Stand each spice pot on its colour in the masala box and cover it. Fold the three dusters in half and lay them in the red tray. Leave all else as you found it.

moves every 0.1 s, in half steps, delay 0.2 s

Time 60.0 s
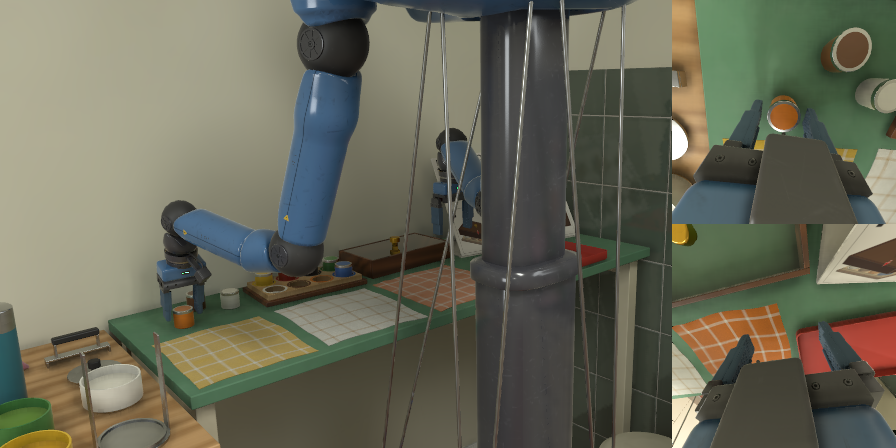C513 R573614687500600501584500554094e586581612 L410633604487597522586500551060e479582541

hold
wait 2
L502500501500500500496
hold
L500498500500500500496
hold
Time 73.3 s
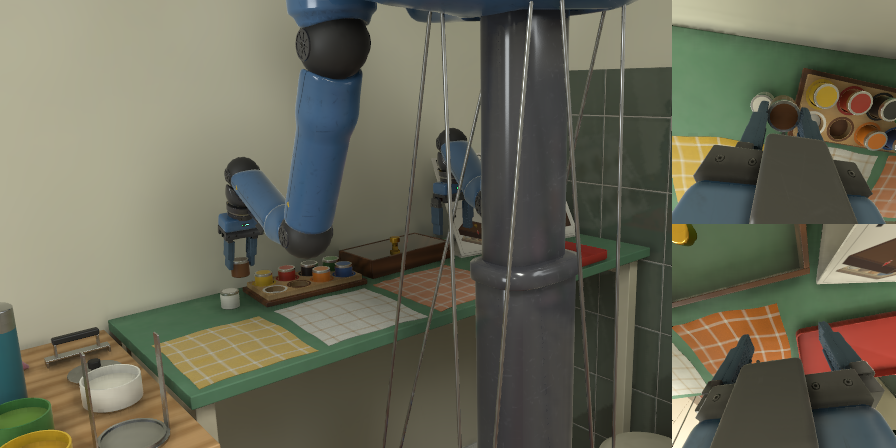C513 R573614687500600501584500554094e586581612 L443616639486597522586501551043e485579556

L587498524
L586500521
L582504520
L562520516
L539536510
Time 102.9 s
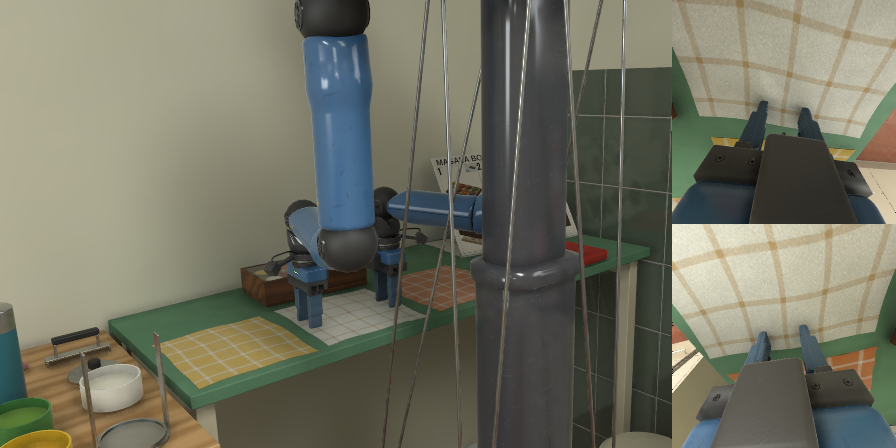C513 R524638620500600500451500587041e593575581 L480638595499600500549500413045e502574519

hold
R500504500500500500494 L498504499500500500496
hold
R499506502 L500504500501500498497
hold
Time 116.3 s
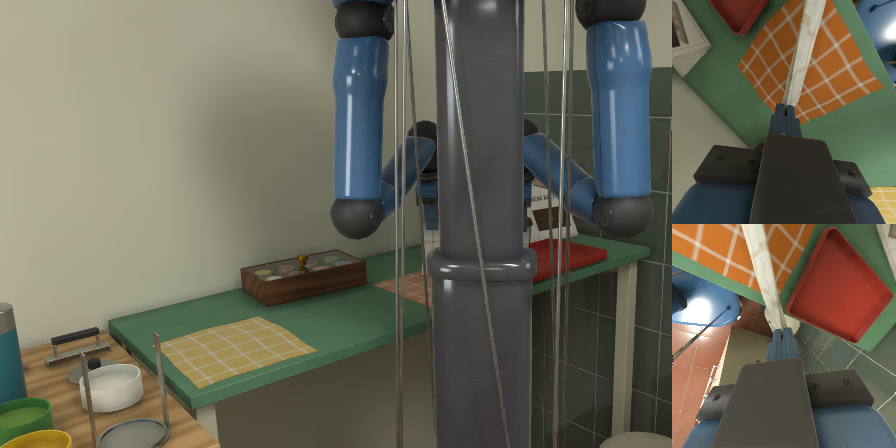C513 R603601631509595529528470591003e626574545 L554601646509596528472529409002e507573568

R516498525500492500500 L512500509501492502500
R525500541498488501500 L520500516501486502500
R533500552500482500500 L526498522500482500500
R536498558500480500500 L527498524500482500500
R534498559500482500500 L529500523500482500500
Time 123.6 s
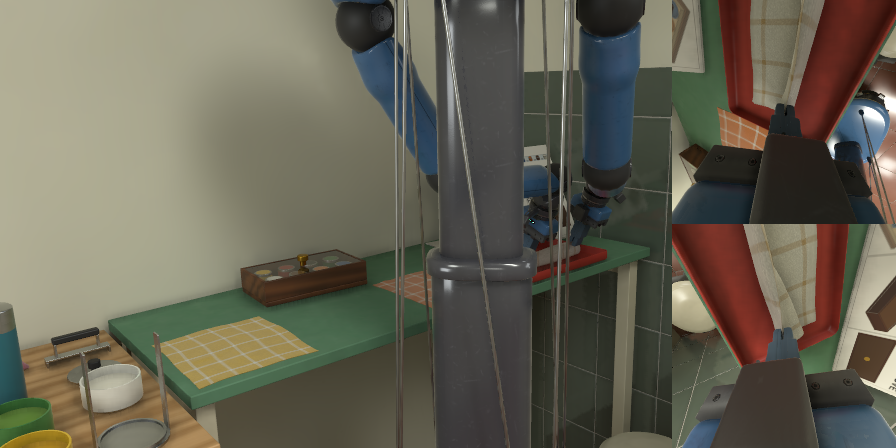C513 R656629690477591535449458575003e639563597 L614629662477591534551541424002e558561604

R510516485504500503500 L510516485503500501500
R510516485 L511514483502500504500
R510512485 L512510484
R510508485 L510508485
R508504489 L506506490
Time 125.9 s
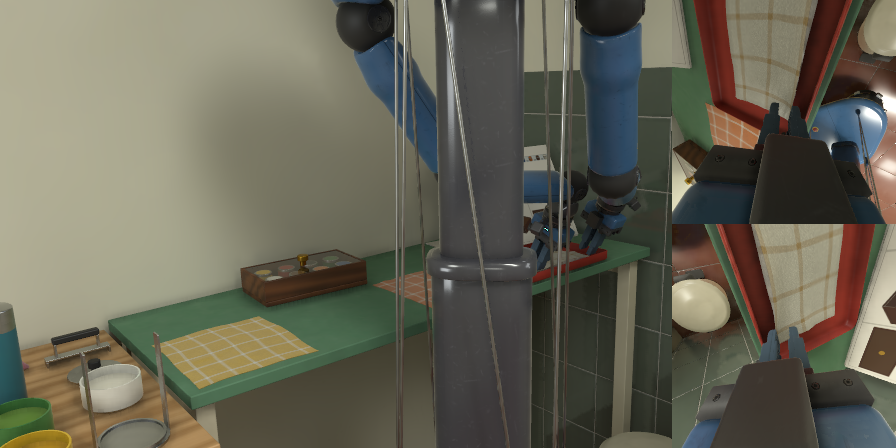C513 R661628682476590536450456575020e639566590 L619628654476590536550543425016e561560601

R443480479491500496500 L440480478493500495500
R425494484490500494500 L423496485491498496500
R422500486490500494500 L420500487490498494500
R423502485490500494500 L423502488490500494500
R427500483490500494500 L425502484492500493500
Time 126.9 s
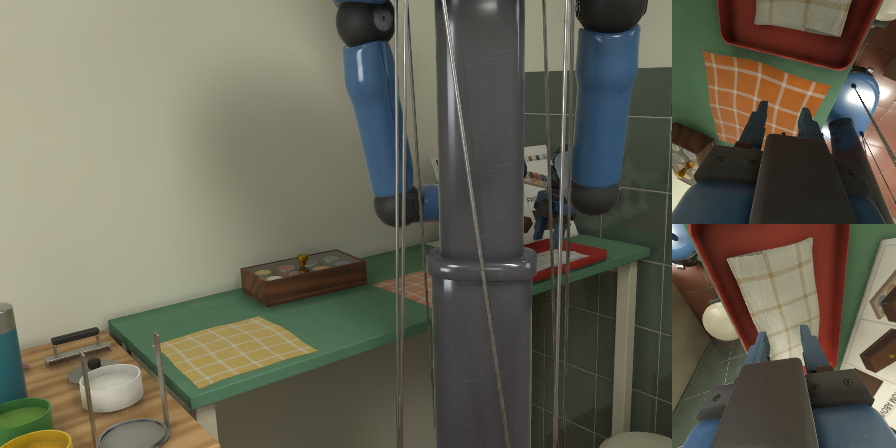C513 R626622672485596522447474580046e624571580 L584622643486597521554525420045e525574587

R425498484490500494500 L426500486491500496500
R425498484491500496500 L425500484491500496500
R428500485491500496500 L425502484491500496500
R428504485490500494500 L427506483490500494500
R428510485490500494500 L428510485492500493500
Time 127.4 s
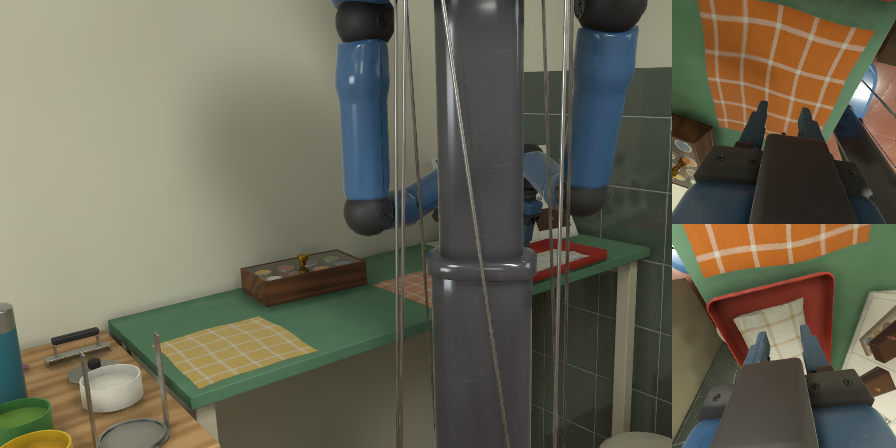C513 R606622667491599513445484582046e619571580 L563622639492599513555515418045e511574576

R430520484490500494500 L430522484492500493500
R436530483490500494500 L434532484490500494500
R446534484490500494500 L446536484491500496500
R456536486491500496500 L457534487491500496500
R467528490494500497500 L467528490494500497500
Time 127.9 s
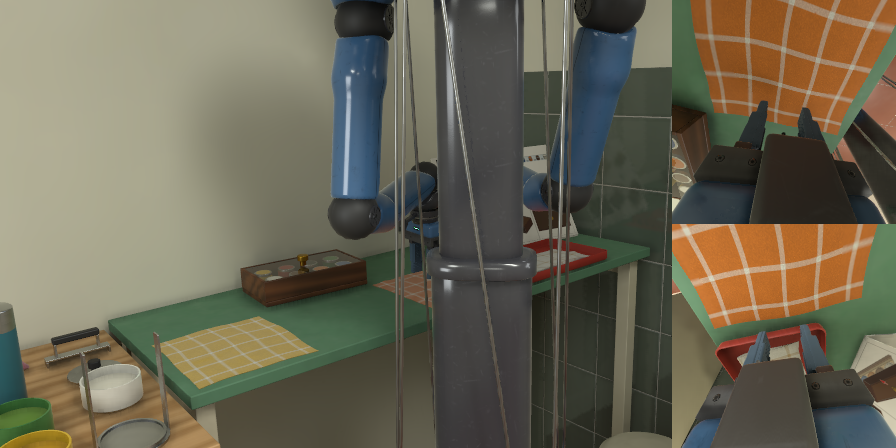C513 R588629663498600504445496583046e612570584 L545629635498600504555504417045e506572563

R478518494 L477520492
R489508497 L491510496500500500500
R496502497 L497502499
hold
hold
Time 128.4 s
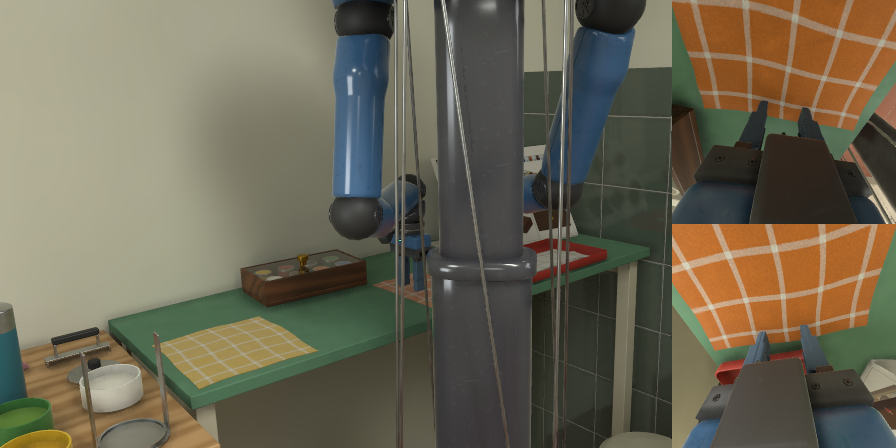C513 R582633661500600501445499583046e610569586 L539634633500600500555500417045e507571560

R501504502498500501500 L500504500
R501510502 L501510502
R500516500499500498500 L501516502498502501500
R500520500 L501518502
R500516500500502500500 L500514500
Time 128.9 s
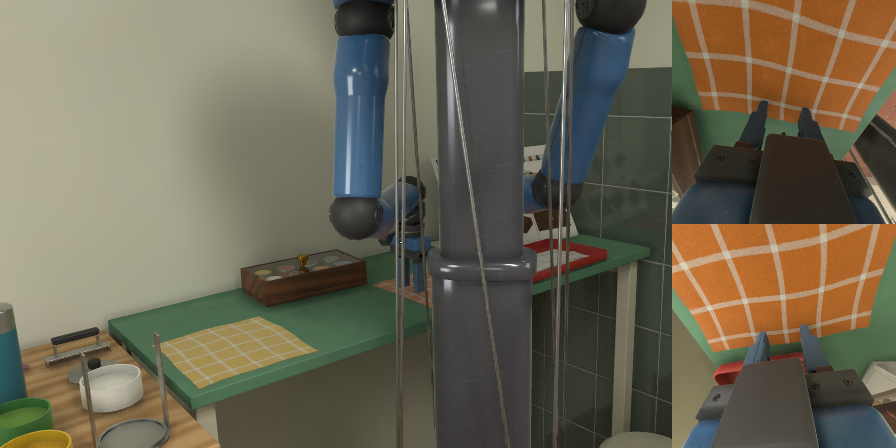C513 R582635661500600500445500584046e610568587 L539636633500600500555500416045e507572560

R500510500 L500508500
L500504500
R500502500
hold
hold
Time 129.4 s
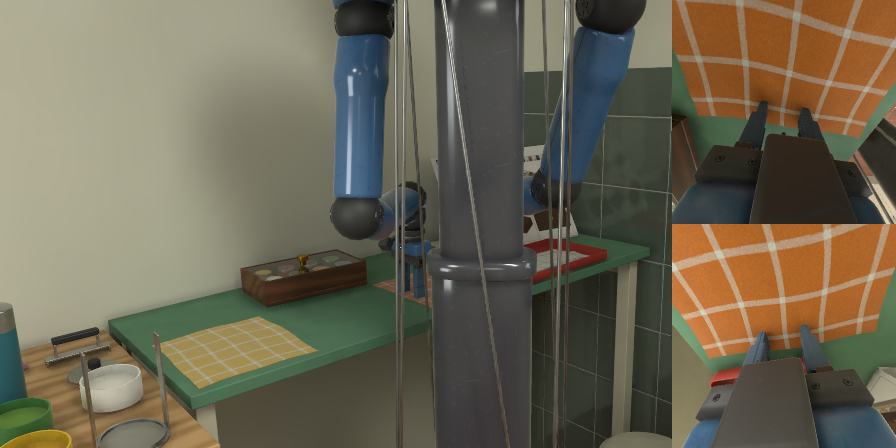C513 R582638662500600500446500584046e610568587 L539638634500600500555500416045e507572561

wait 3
R500504500 L500502500
L500504500
hold
R500506500
hold
R500506500500500500494 L500504500499500498495
hold
L500504500500500500495
hold
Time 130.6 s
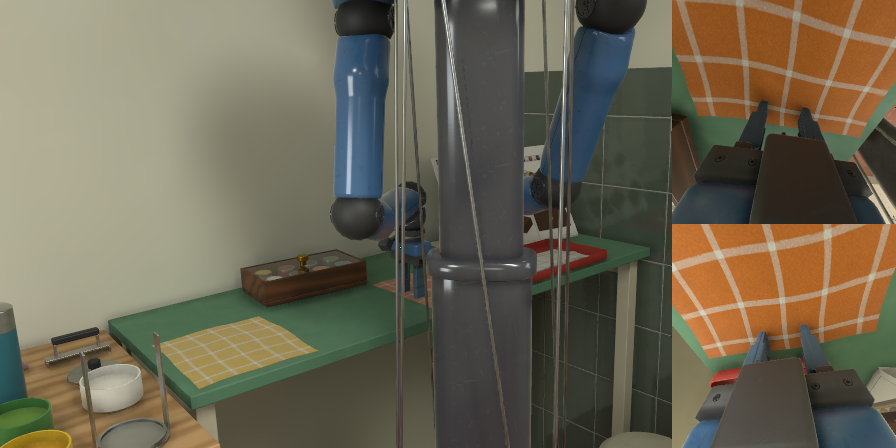C513 R582638662500600500446500584046e609568587 L539638634500600500555500416045e508572561

hold
R500504500
L500506500
R500506500
L500504500
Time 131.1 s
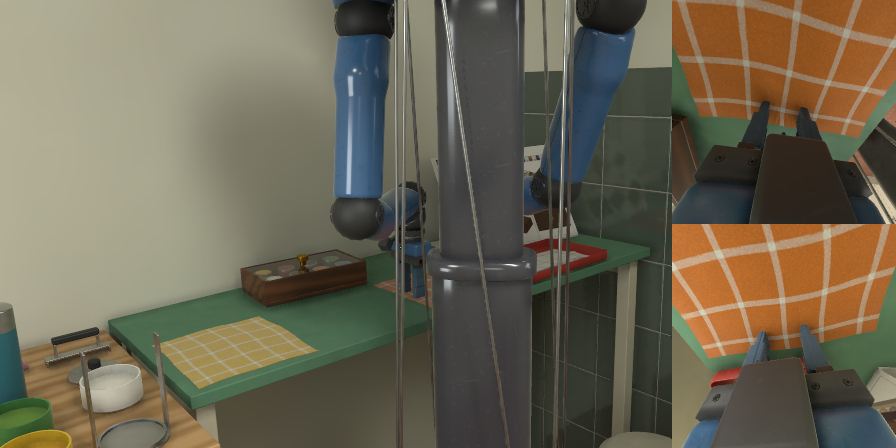C513 R582638662500600500446500584040e609568587 L539638634500600500555500416041e507572561

hold
R500506500498500501495 L500504500500500500494
hold
hold
hold
hold
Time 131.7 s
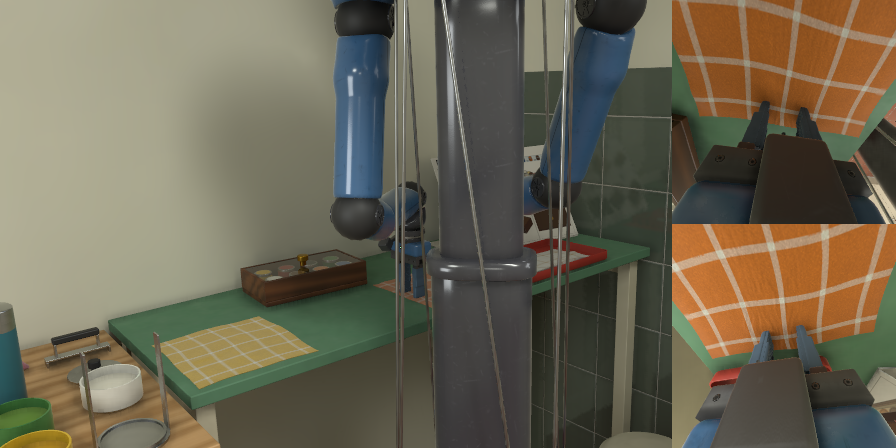C513 R582638662500600500446500584036e609568588 L539638633500600500555500416035e507572561

hold
R500506500500500500494 L500506500500500500495
hold
L500504500
hold
L499504503500500500497
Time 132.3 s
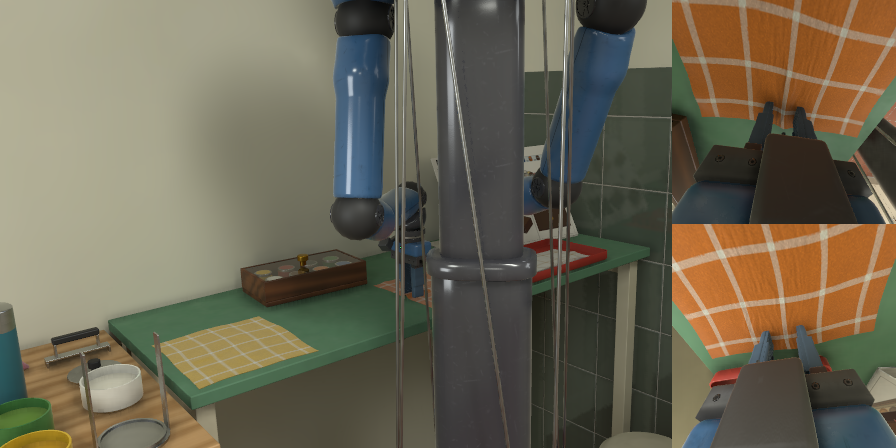C513 R582638662500600500446500584036e609568588 L540638633500600500555500416030e507572561

L498504501500500500509
R501506497498500501495 L500506500500500500497
hold
R500506500 L498504501
hold
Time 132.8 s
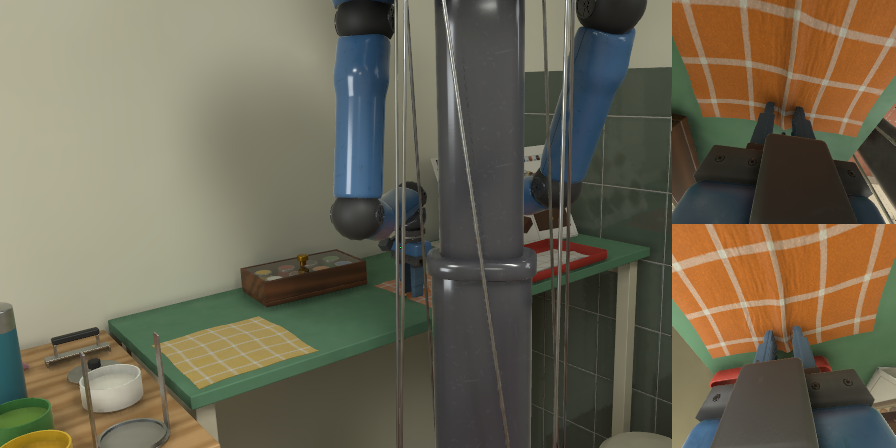C513 R582638662500600500446500584026e610568588 L540638633500600500555500416028e507572561

hold
hold
R500508500500500500494 L500504500500500500494
L500506500
R500506500
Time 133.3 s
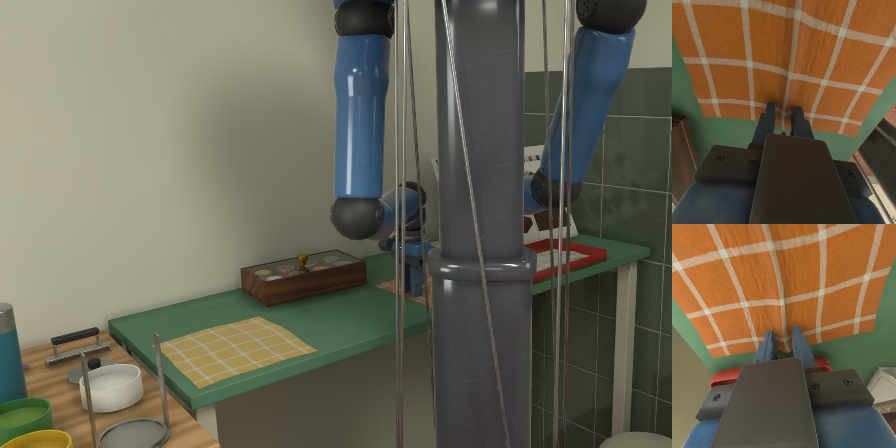C513 R582638662500600500446500584026e609568588 L539638633500600500555500416020e507572561

hold
R500506500498500501494 L500504500500500500495
hold
hold
hold
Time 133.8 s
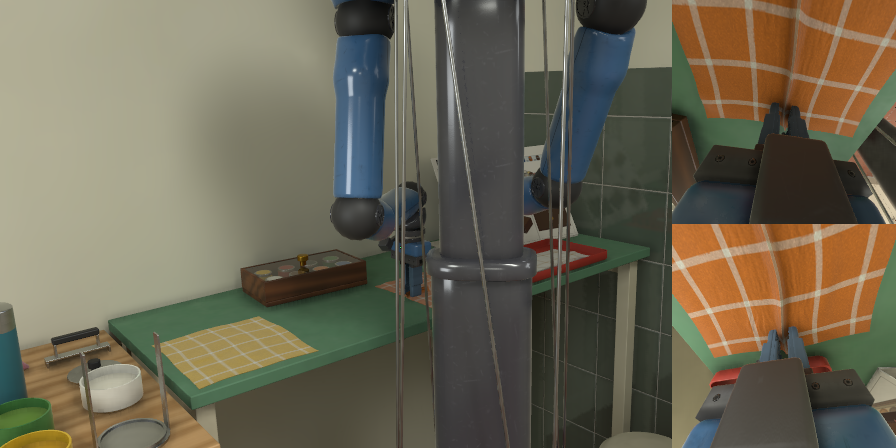C513 R582638662500600500446500584015e609568588 L540638633500600500555500416015e507572561

R502506499500500500492 L499506503499500498492
R502506499500500500492 L499506503499500498492
R500506500500500500495 L500504500
hold
R500508500 L498506501500500500495
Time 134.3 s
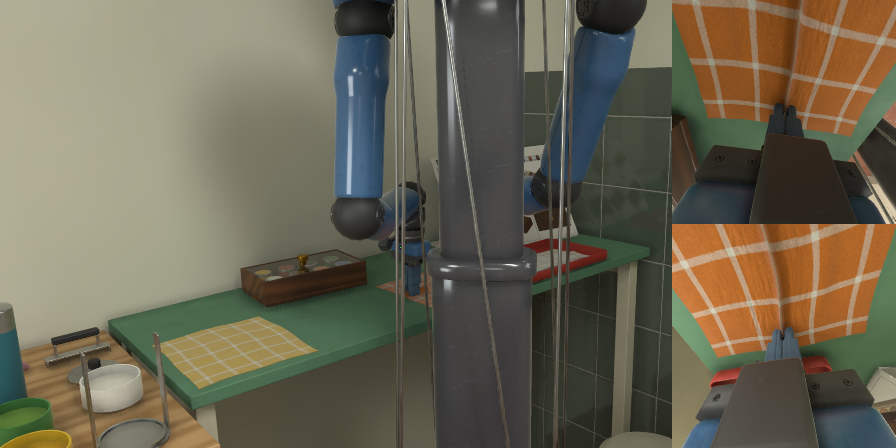C513 R582638662500600500446500584005e610568587 L540638633500600500555500416005e508572561

hold
R500506500
hold
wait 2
R500494500500498500500 L499494503501500502500
R500482500501496502500 L499480503502500504500
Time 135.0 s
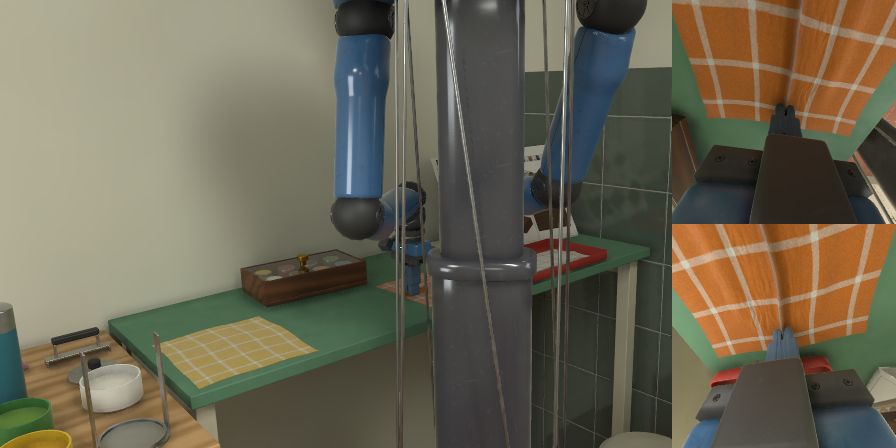C513 R582638662500600500446500584003e610568587 L540638633500600500555500416002e507572561

R500464500502498504500 L500464500505500504500
R500450500505500504500 L499452498506500503500
R502446499506500503500 L501446497506500503500
R501446497506500503500 L501446497505500504500
R500446500506500503500 L500448500506500506500
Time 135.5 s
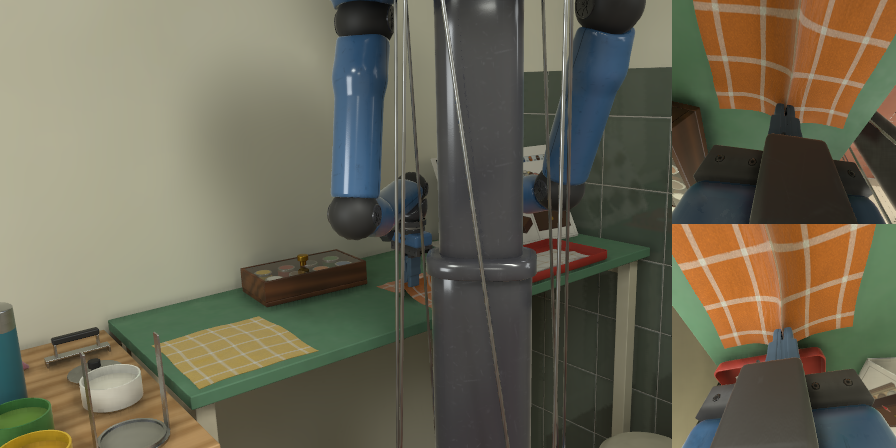C513 R582629662497600503445496583003e611570584 L539629634498600504555504416002e505571560

R499448503507500505500 L501448502507500505500
R501450502508500507500 L500448500510500506500
R500448500511500508500 L500448500514500508500
R500446500514500508500 L500448500514500508500
R502448499515500510500 L500448500512500509500
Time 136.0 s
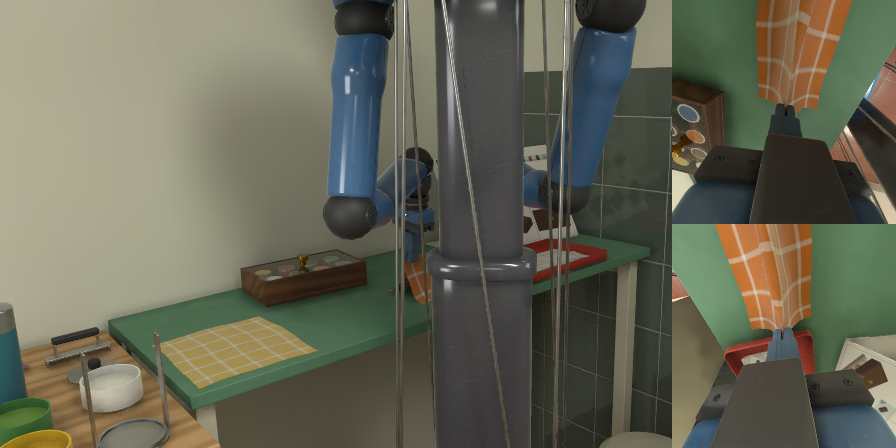C513 R582615662492599511445487583003e613571580 L540615634492599512554514417002e503571560

R504450503515500510500 L504448503515500510500
R507454508514500508500 L508454507515500510500
R521468518507500505500 L521468518
R534484529504500503500 L533482527504500503500
R539494533 L541494532
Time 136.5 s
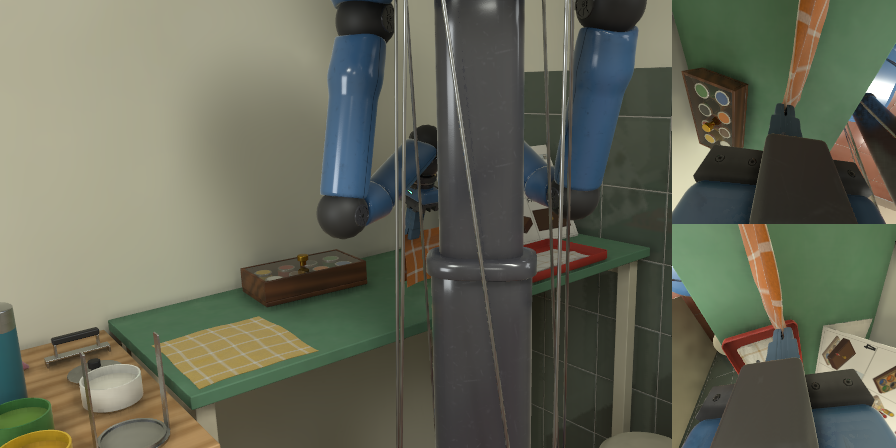C513 R584601663484596523447472580003e615572578 L541601634484596524552529420002e502572565

R542500534 L543500533
R542502534 L542502534
R541500532 L541500532
R541500532 L540500531
R541500532 L542500532
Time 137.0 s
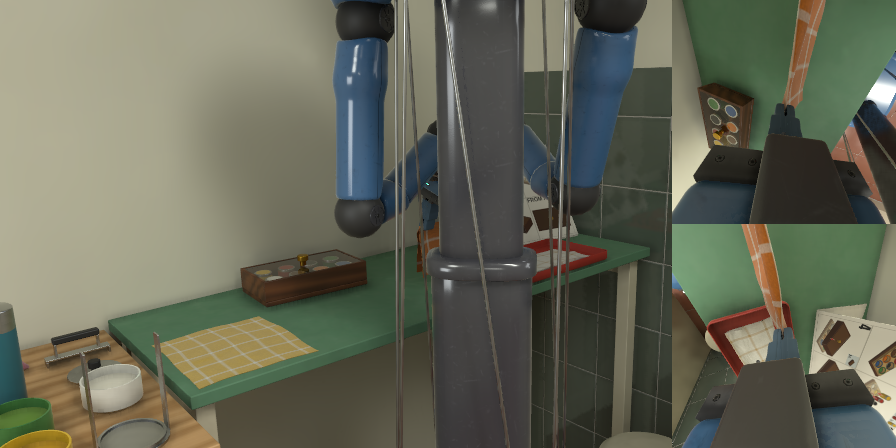C513 R595600672483596524447471580003e617570584 L552600644483595525552530420002e512574577

R541500533 L542502532
R542502534 L541502533
R542502534 L541500533
R541500533 L541500533
R541500533 L541500533
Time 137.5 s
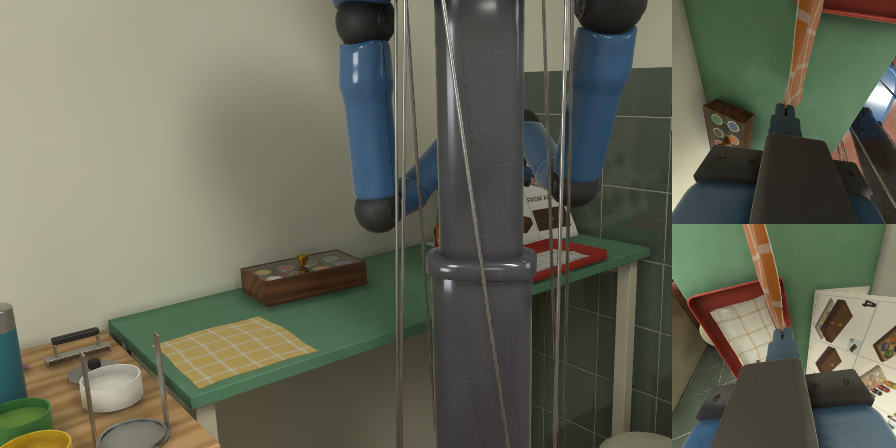C513 R606601681484596524447471580003e620567591 L564600653483595525552530420002e522574587

R541500532 L542500532
R541500532 L542500532
R542500534 L541500532
R542500534 L541500532
R541500532 L541500532500498500500
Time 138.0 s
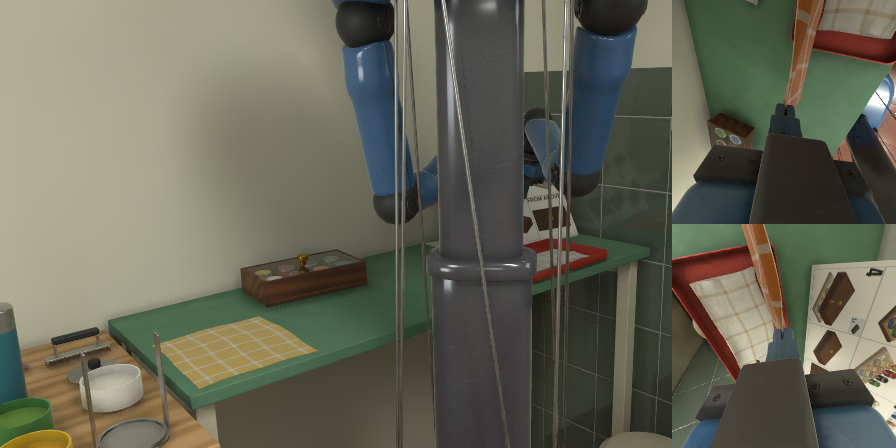C513 R617601690483596524447471580003e624563600 L575601662483595525552530420002e532572596

R541500533 L541500533
R541500532502498499500 L542500532
R541500532 L542500532
R541500533500500500500 L541500533
R542500532 L541500532
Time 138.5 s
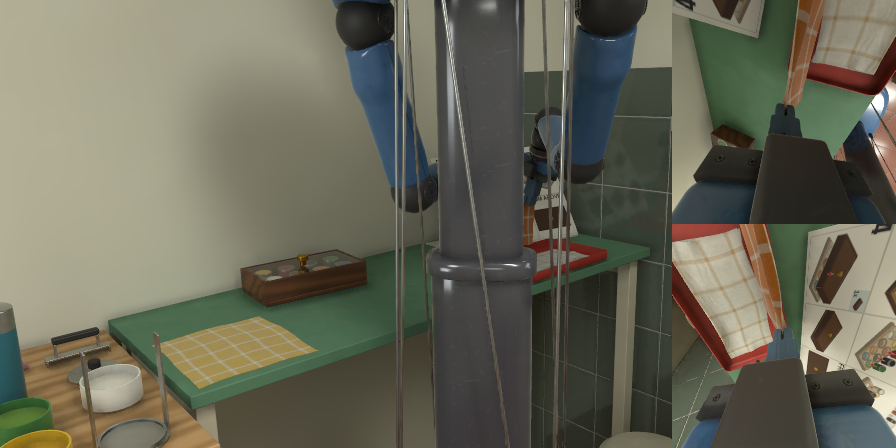C513 R629601700484596524446471579003e629558608 L587601671483595524553530420002e542568605

R541500532 L541500532
R537500530 L539500529
R531500527 L531500524
R524500519 L523500517
R516498512 L516498512
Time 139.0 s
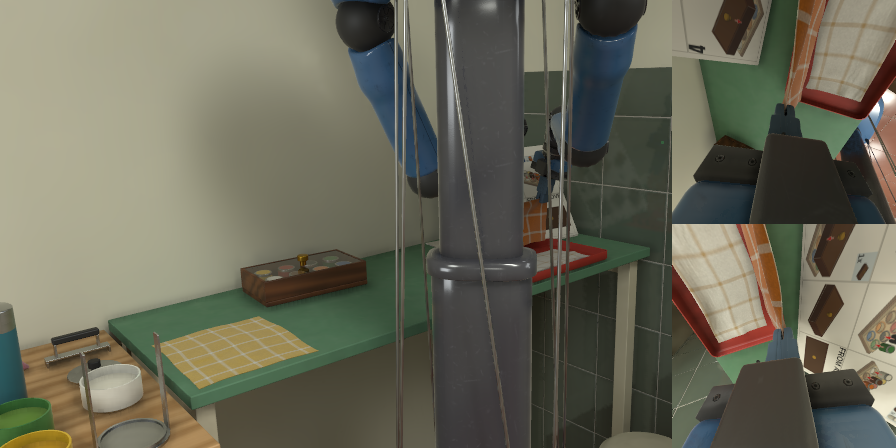C513 R640602708483596524446471579003e634550617 L598601679483595524553530421002e551562613

R507498505 L507498505
hold
hold
hold
hold
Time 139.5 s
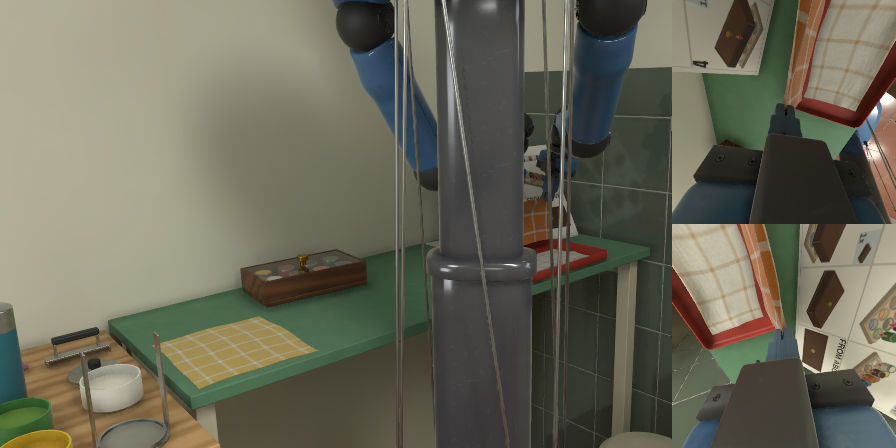C513 R643601711484596524446471579003e635548619 L600601682483595525553530421002e552560614

hold
hold
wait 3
R501504497 L501506497
R502510495 L503512496499498498500
R503516494 L502518495
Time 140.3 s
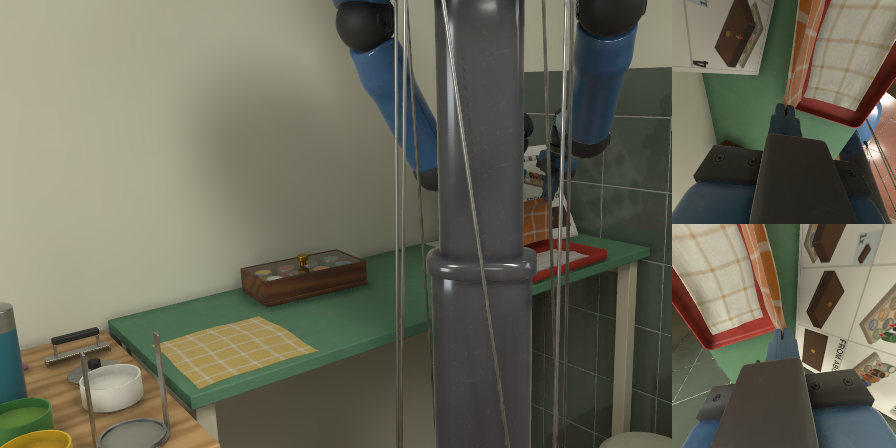C513 R643602711484596524446471579003e635548619 L600602682483595525553530421002e552561614

R504520491503500501500 L503520494
R507520487 L506522490503502501500
R508520486503500501500 L508520486
R510518485504500503500 L507518485503500501500
R510518485 L509518484504500503500
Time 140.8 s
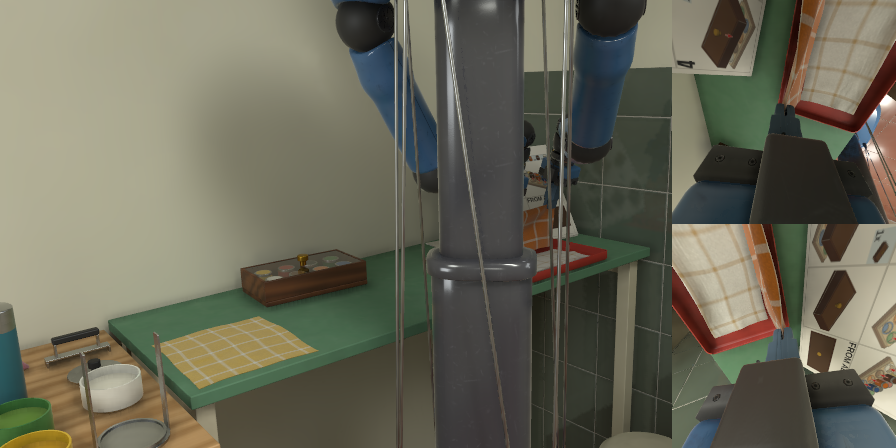C513 R644607708483595525447470579003e635551615 L602607679483595525553530421002e552562612

R509518484503500501500 L509518484
R510518485503500501500 L510518485503500501500
R510518485504500503500 L510518485503498501500
R510516485 L510516485504500503500
R510516485503500501500 L510516485
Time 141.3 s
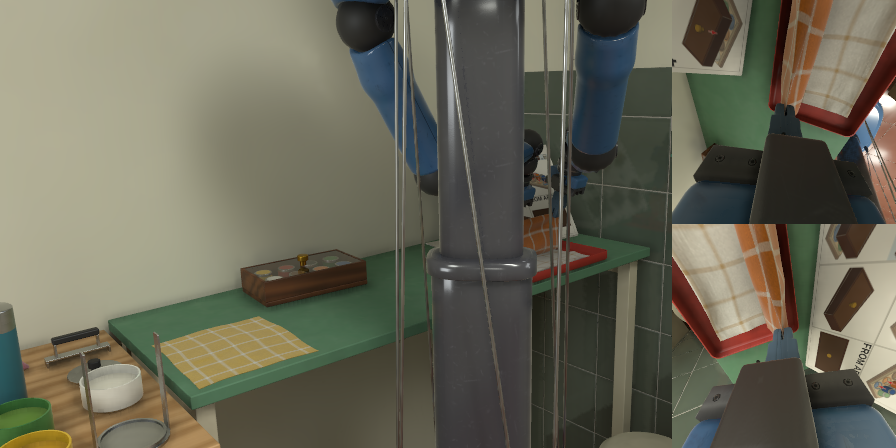C513 R647612704481594528447466578003e636555610 L605613675482594528553533422002e553562610

R509518484503500501500 L509518484503500501500
R509518484504500503500 L509518484503500501500
R510518485 L510518485504500503500
R510518485501500502500 L510518485
R510518485501500502500 L510516485501500502500
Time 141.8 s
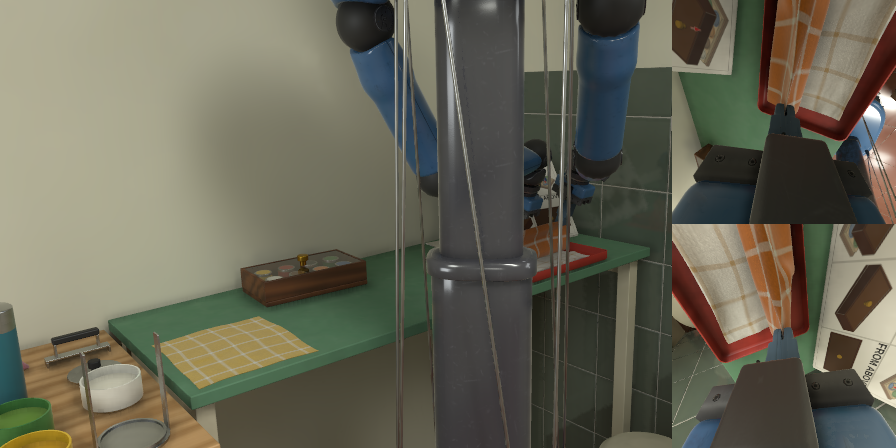C513 R650617700480593530448464577003e637558606 L607618671480593530552536423002e554563607

R510518485504500503500 L509516484501500502500
R509518484 L509518484503500501500
R509516484503500501500 L509518484503500501500
R509516484503500501500 L510516485504500503500
R511518483504500503500 L510516485
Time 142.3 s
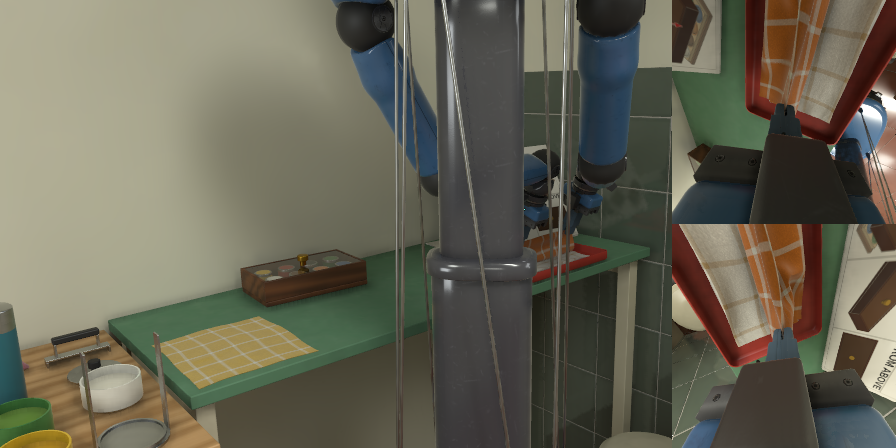C513 R653622696478592532448461576003e638560602 L610623667479592532552538423002e555562606

R512518484 L511518483503500501500
R510516485 L512516484503500501500
R510518485503500501500 L510516485
R509518484504500503500 L509516484501500502500
R509516484 L509518484504500503500
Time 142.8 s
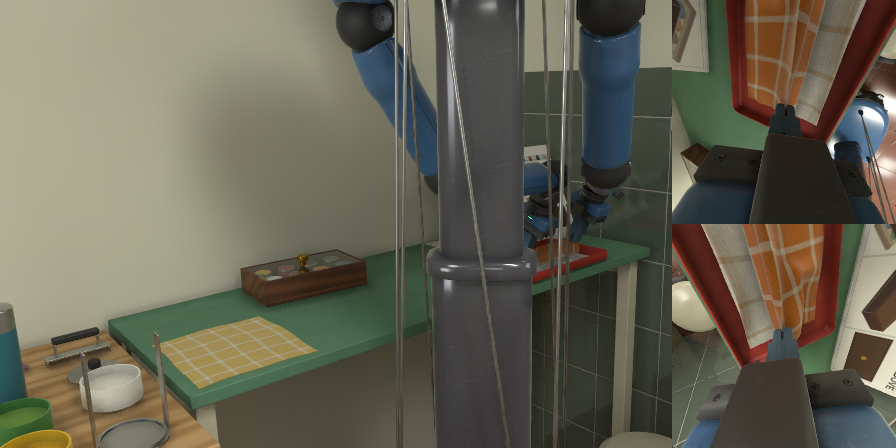C513 R656628691477591534449459575003e639562598 L613627663478591534551541424002e557562604

R510516485503500501500 L509518484
R512516484503500501500 L511516483503500501500
R511512483 L512512484
R508508486 L510508485
R506506490 L508506489
